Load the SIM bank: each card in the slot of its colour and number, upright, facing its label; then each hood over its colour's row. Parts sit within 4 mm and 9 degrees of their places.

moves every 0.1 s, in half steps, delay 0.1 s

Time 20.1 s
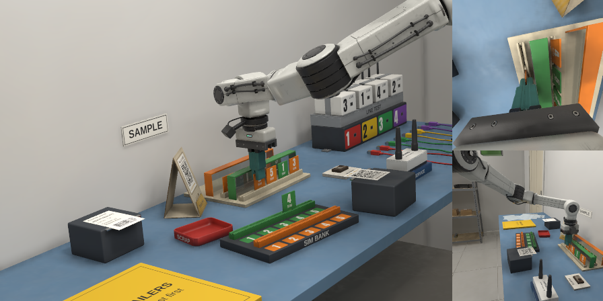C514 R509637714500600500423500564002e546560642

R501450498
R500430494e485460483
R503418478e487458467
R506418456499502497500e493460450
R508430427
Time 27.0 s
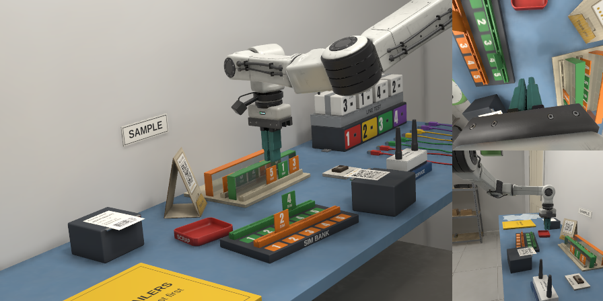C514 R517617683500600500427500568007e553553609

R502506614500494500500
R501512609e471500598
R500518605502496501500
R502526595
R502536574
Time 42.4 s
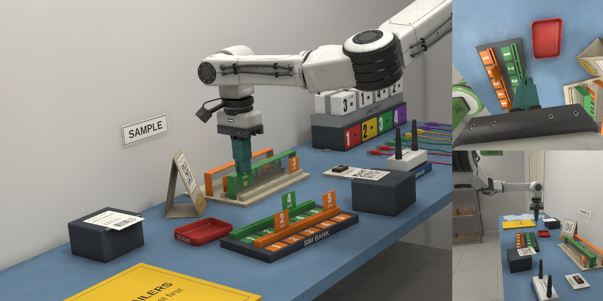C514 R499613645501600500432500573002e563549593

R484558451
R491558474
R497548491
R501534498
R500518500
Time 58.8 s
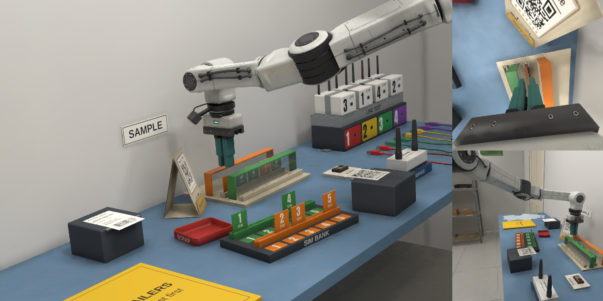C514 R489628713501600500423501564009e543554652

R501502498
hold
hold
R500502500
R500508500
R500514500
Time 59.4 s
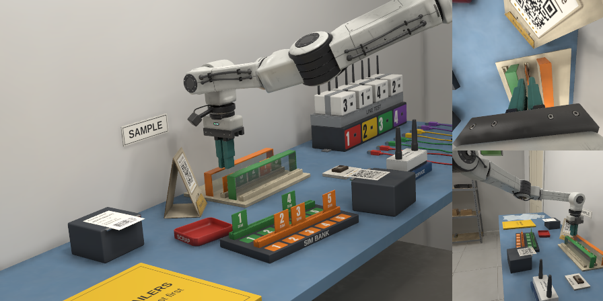C514 R489628713500600500423500564009e543555652

R501522498
R500530500
R500536500
R500530500
R501520498
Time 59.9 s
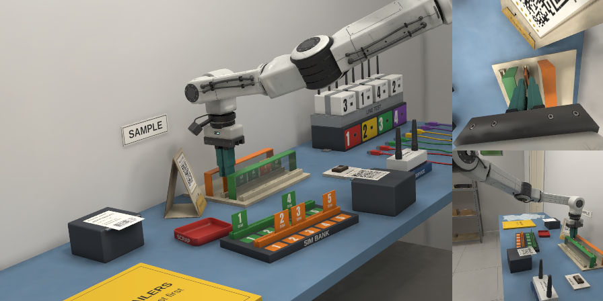C514 R489635713500600500423500564009e544558654

R500508500
hold
hold
R500498500500500500491
hold
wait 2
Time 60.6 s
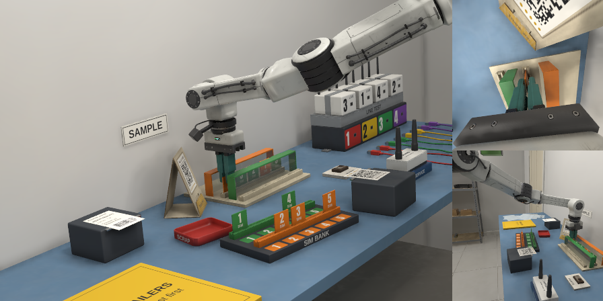C514 R489638713500600500423500564009e545559655

R500498500
R500488500
R500472500
R500448500
R503430499e488470473
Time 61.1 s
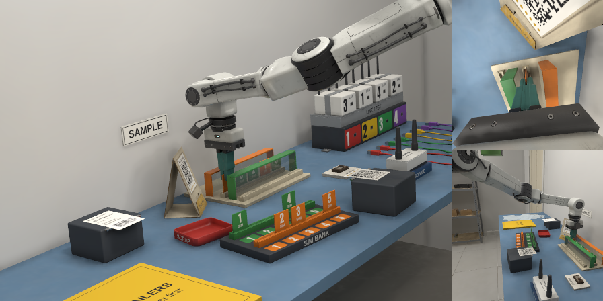C514 R489635713500600500423500564002e544558654

R511422487e486468458
R520422471e491472443
R535432448500502500500
R549444430
R559462414499504497500
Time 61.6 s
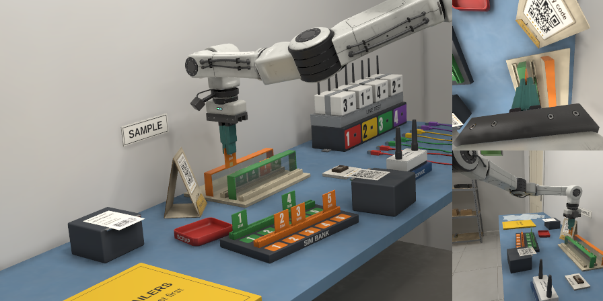C514 R493617708499600500423499564002e542551641

R563474407499506497500e530506390
R568486404499508497500e539506391
R569492402501508498500
R569498402501506498500
R569502402499506497500
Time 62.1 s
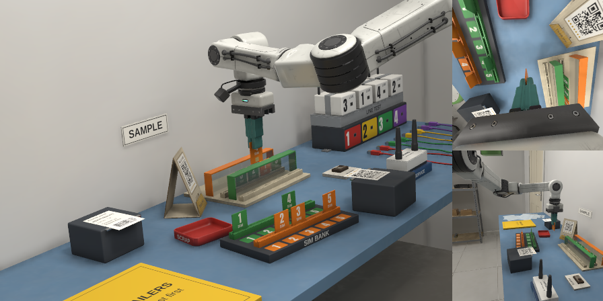C514 R510610684499600500427499568002e551553612

R569506402499508497500
R567512401498508499500e576506411
R566522403500506500500e583506415
R562532409501504498500
R553544424501504498500
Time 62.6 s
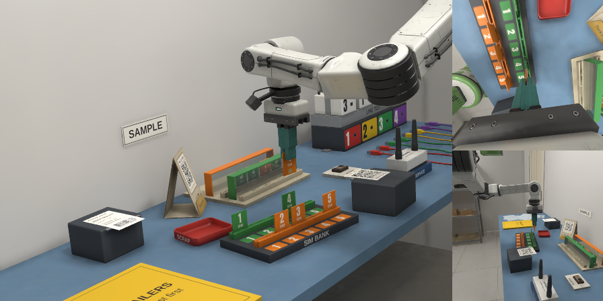C514 R527612659499600500431500572002e571556588

R539554441
R523560465
R512556483
R504542495
R501526498
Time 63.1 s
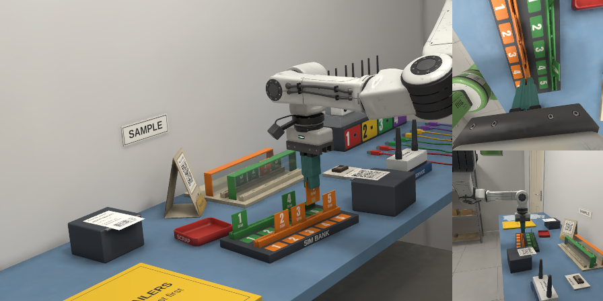C514 R537626646500600500432500574002e587562580

R500514500
hold
hold
R500498500
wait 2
R500500500
R500504500
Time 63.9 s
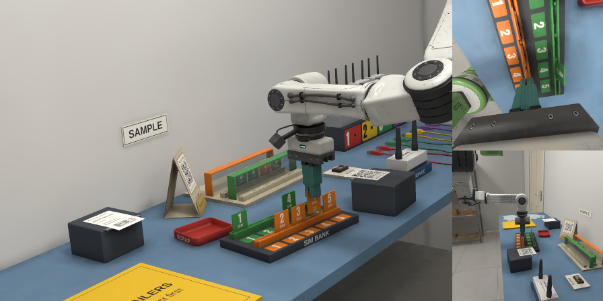C514 R537630646500600500432500574002e587563581

R500508500
R500512500
R500512500
R500512500
R500510500
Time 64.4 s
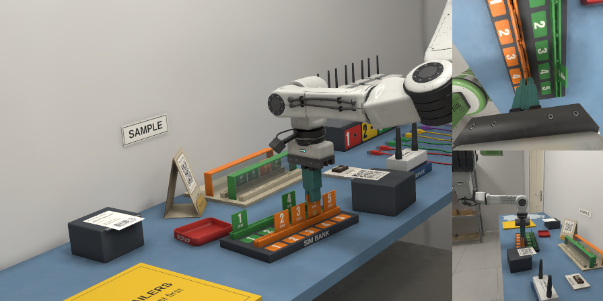C514 R537632646500600500432500574002e588564581

R500512500
R500512500
R500514500
R500514500
hold
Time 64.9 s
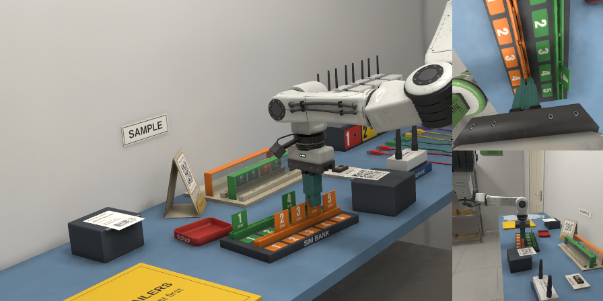C514 R537635645500600500432500574002e588565581

hold
R500500500
hold
hold
hold
R500500500500500500514
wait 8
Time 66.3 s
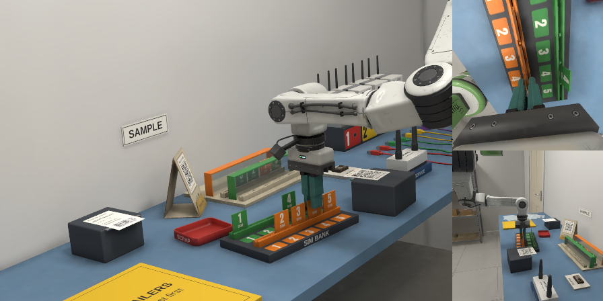C514 R537635645500600500432500574014e588566582

hold
R500498500
R500492500
R501482503
R498462506
R494444511500500500494
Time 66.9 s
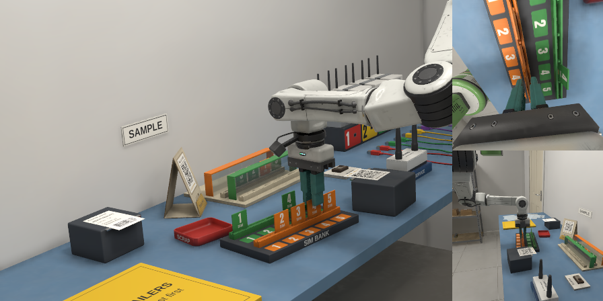C514 R537633646500600500432500574016e588565581

R487440529
R475446553500498500500
R463456578
R454468592500496500500
R451480602500494500500
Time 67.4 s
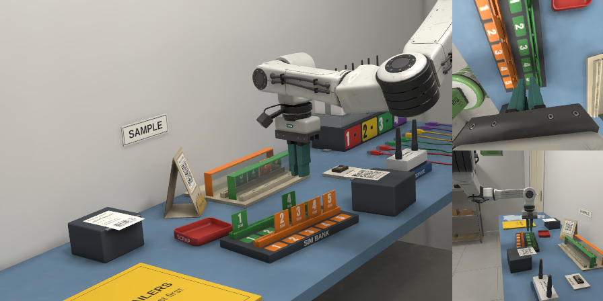C514 R530619659500600500432500573009e576561587

R451488604500494500500
R450494606499494502500
R448496605499492502500
R449500603501492503500
R449502603502492501500e448486599
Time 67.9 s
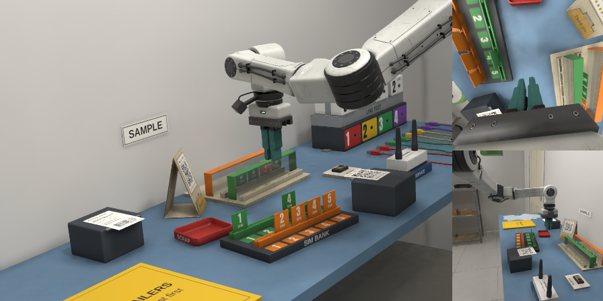C514 R516617686501600500427501568009e556560610

R449504603500494500500
R448506605499494502500
R449514601
R451522596501496503500
R459532577
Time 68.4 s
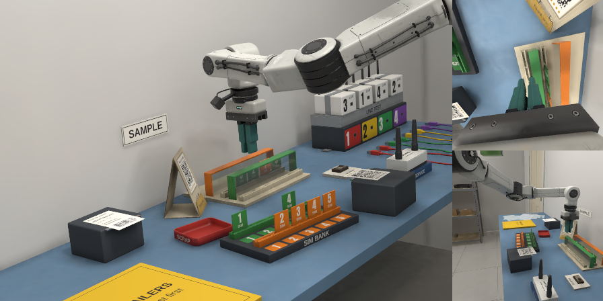C514 R503619713501600499424501565009e545557638

R469538557
R482536532
R492530512
R496518501
hold
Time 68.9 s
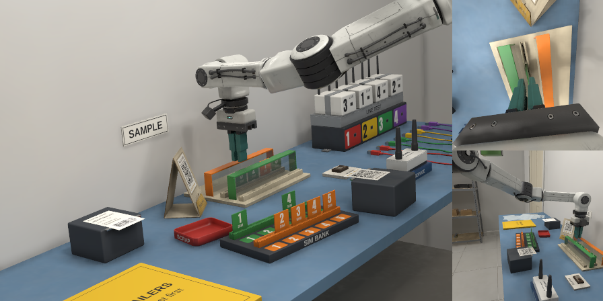C514 R498628723500600500423501564009e544557656

hold
hold
R500502500
R500508500
R500516500
R500522500
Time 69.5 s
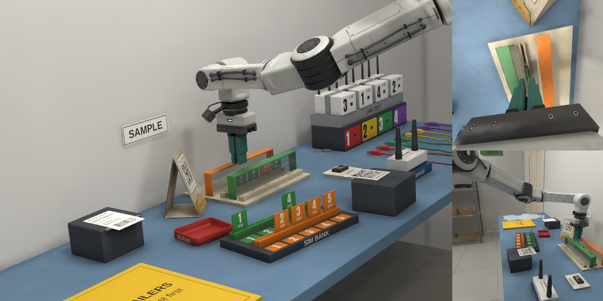C514 R497629723500600500423500564009e544558656

R500530500
R500536500e505506510
R500530500
R501518498
R500510500
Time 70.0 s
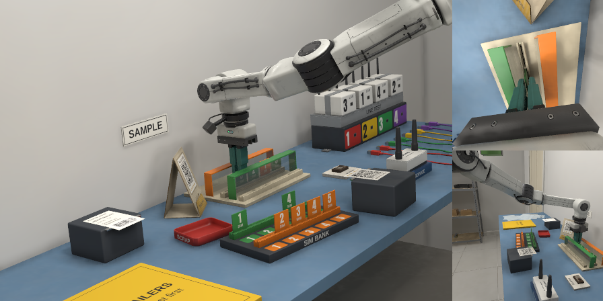C514 R497637723500600500423500564009e545560658

hold
hold
R501498498500500500491
hold
hold
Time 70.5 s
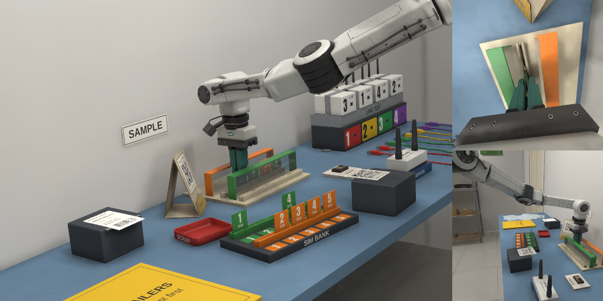C514 R497638723500600500423500564009e546560659

hold
hold
hold
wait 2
R500496500
R500488500
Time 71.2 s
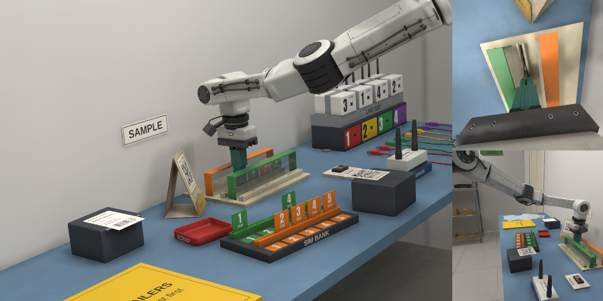C514 R497638723500600500423500564002e546560659

R500474500
R500454500
R503434497
R509420486
R518418470
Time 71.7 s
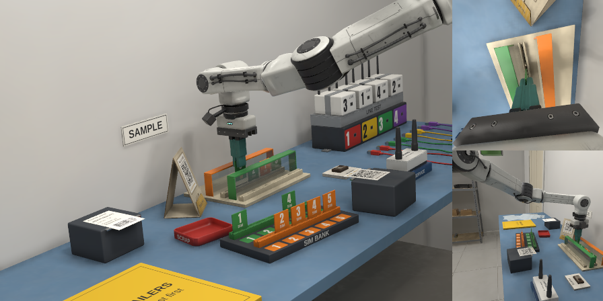C514 R498629723500600500423500564002e544557656

R533428449500502500500e494484425
R544442432500504500500e502490408
R554460416499506497500e513500399
R559472407499508497500e524510396
R562486404499510497500e532512397
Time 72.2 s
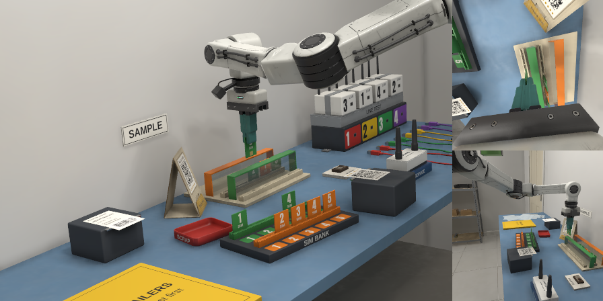C514 R506612709499600500425499566002e544554635

R564496405499508497500e540514399
R564504405501508498500e548516402
R562512404501508498500
R559522407499508497500
R556534415499506497500
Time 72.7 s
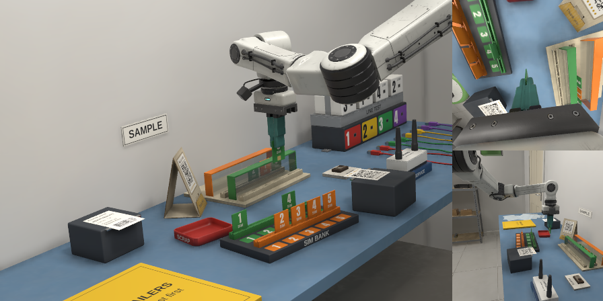C514 R523611685499600500430499571002e556558609

R547548431
R533558449500502500500
R519560472
R509554486
R502540494
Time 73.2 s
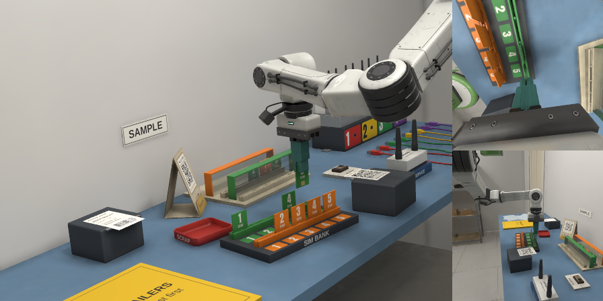C514 R533623669500600500432500574002e571565595

R501526498
R500512500
hold
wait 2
R500502500
R499506502
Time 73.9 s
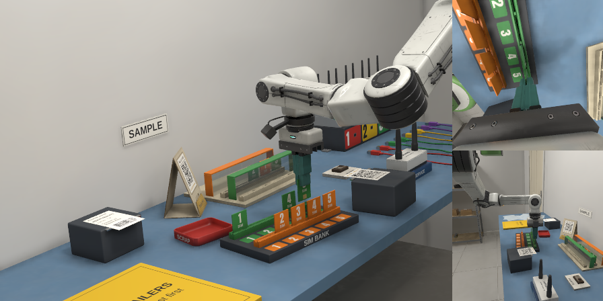C514 R533630668500600500432500574002e572568595

R501510503
R502510501
R500510500
R498512499
R500512500
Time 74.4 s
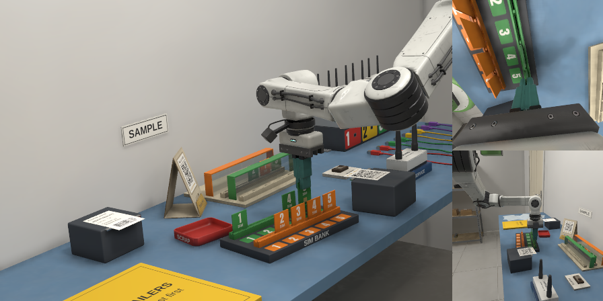C514 R534632668500600500432500574002e573569596

R500512500
R501512503
R501514503
R501514503
hold
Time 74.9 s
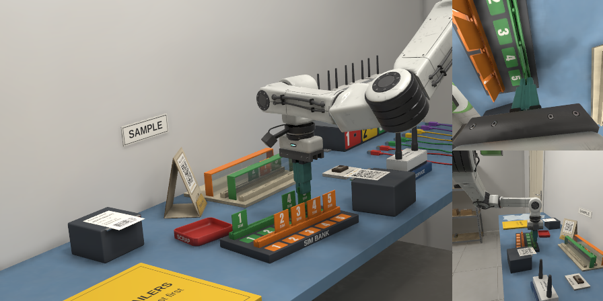C514 R533635668500600500432500573002e573570596

hold
R500500500500500500500
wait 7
R500500500500500500514
hold
hold
hold
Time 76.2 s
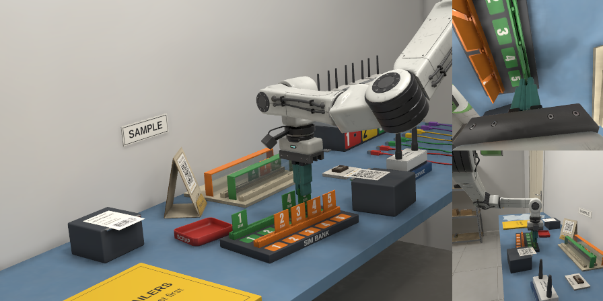C514 R533635668500600499432500573008e573570596

hold
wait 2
R500492500
R502484501
R499466504
R497448510500500500494
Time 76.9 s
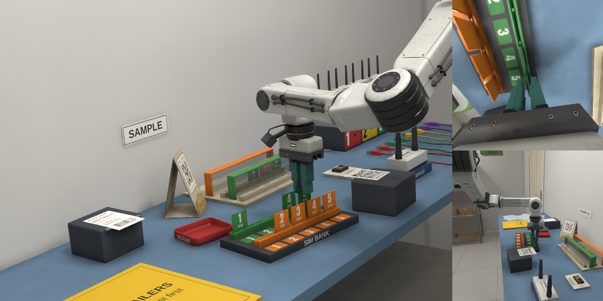C514 R533634668500600500432500573016e573569596

R490440526
R482444545500498500500
R471454571500496500500
R464466589500496500500
R460478601500494500500
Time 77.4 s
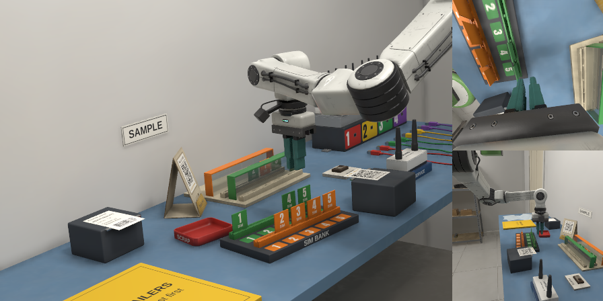C514 R529620677500600500431500572009e564564602

R459486603502492501500
R459492604502492501500
R457498604499492502500
R457504604499492502500e461480603
R457508604501492503500
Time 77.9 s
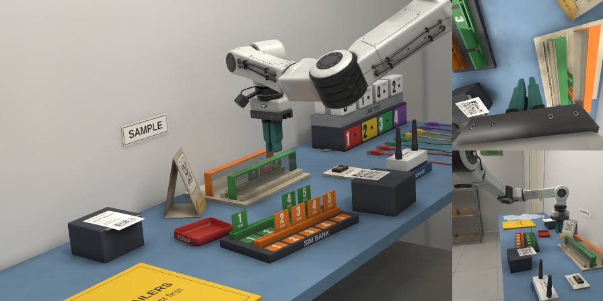C514 R518617704501600499427501568009e549562628

R458514600502492501500
R460522594
R465532577
R474538557501498503500
R485538533
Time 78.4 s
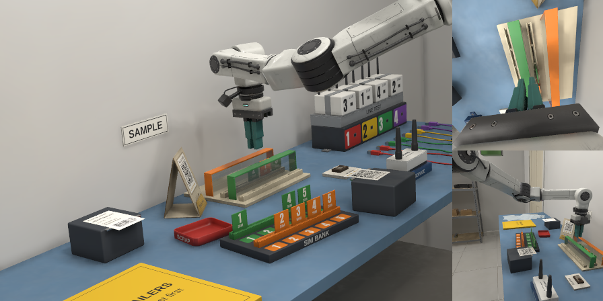C514 R508622729501600500423501564009e544558655

R491530514
R495518503
hold
hold
hold
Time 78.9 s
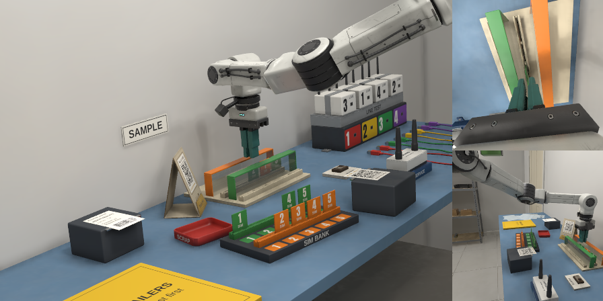C514 R506628733500600500423500564009e545560661

R503504499
R503508499
R500516500
R500522500
R502530501
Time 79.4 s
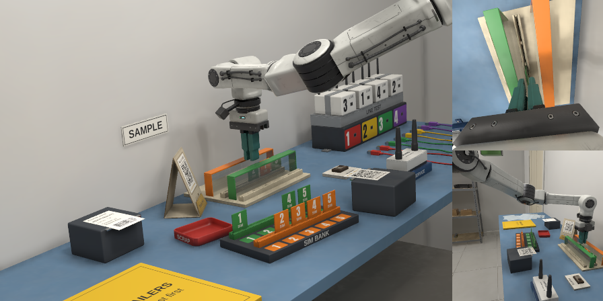C514 R506631733500600500423500564009e546560661

R500536500
R500530500
R501520498
R500508500
hold
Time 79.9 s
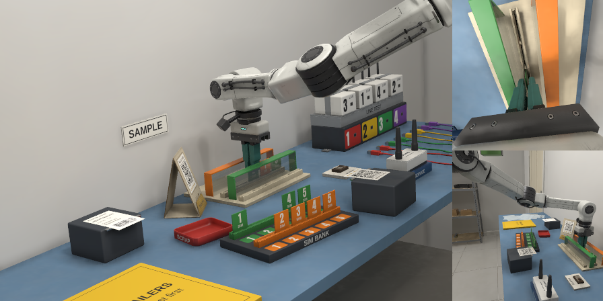C514 R506638733500600500423500564009e548563663

hold
R500498500500500500491
hold
hold
hold
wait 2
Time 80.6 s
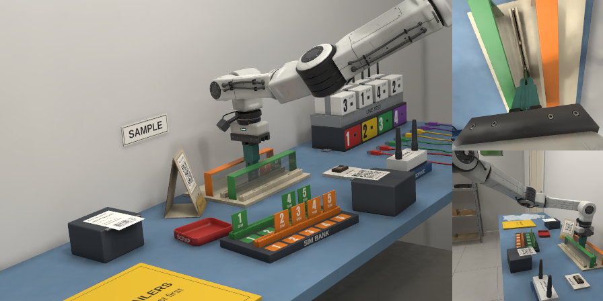C514 R506638733500600500423500564002e548563663

hold
R500488500
R501474498e490484493
R501452498
R499434496
R500422481
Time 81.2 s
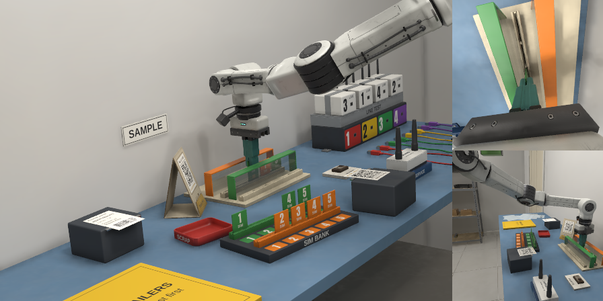C514 R506633733500600500423500564002e546561662

R501422465
R498430439500502500500
R499444418
R498458399498504499500e500490406
R498470392498506499500e508492402
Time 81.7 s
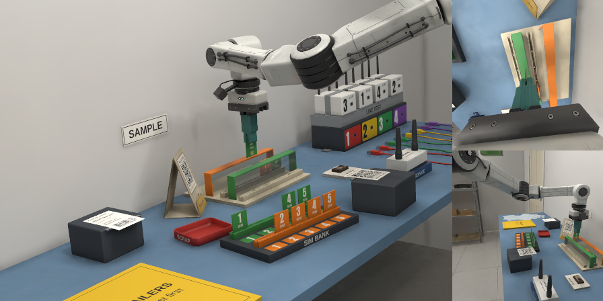C514 R506614721499600501423499564002e543556647

R496484387499506497500e516498402
R498492386501506498500e524504403
R498496386500506500500
R498498386500506500500
R496502386498506499500
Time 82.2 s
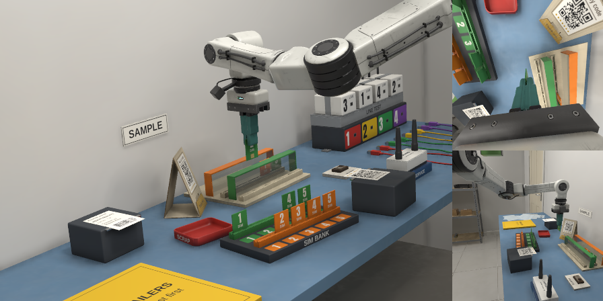C514 R505610692499600500427499568002e549556621

R496502386498506499500
R498506386500506500500
R498512386500506500500e546496426
R497520390
R497530396498504499500
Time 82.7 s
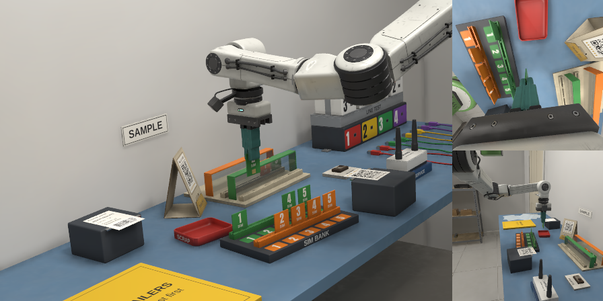C514 R505612662500600500431499572002e560557600

R500546414
R500554435
R499558462500500500500
R499554483
R499540496
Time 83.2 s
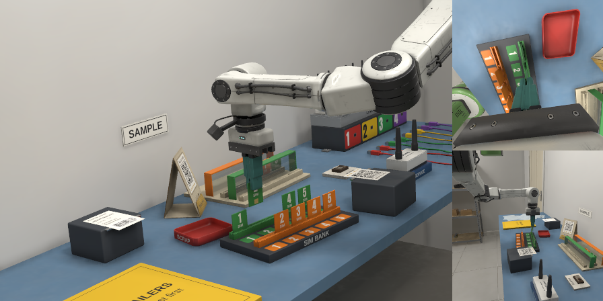C514 R505623642500600500432500574002e570561592

R501526498
hold
hold
hold
hold
hold
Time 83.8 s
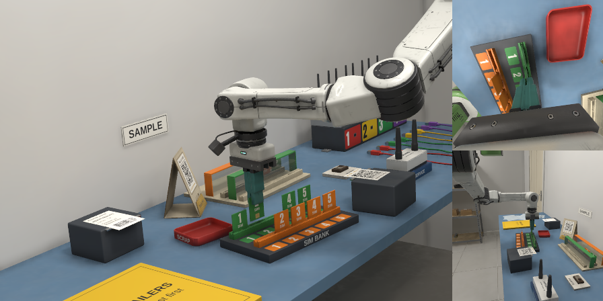C514 R505630642500600500432500574002e571563593

R499498502
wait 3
R500502500
R500506500
R502510501
R502512501
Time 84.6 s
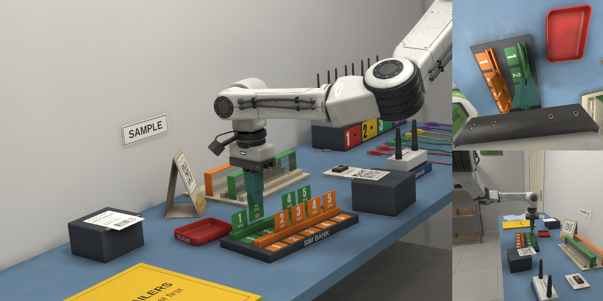C514 R505630642500600500432500574002e571564593

R500512500
R500510500
R500510500
R500510500
R500510500
